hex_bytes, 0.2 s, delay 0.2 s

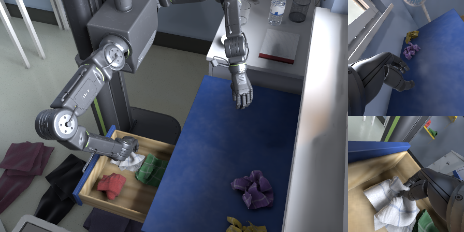R -228 1195 802, 0 100 4, 9 -4 100, 0, tips 14 35 104, 18 45 106, 4 43 105, -10 38 102, -24 40 92. L 202 941 842, 1 100 -5, -23 5 97, 29, tips 13 -19 104, 18 -60 105, 3 -61 105, -11 -60 102, -24 -62 92. Base. Camera 1217, -2 77 64, 100 3 0

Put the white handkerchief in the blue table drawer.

7FD7FB803800800800B997F777381280487480880084980680681A7F480A8427F5800800800800800800A38800800800800800800800800800800800800800800800800800800
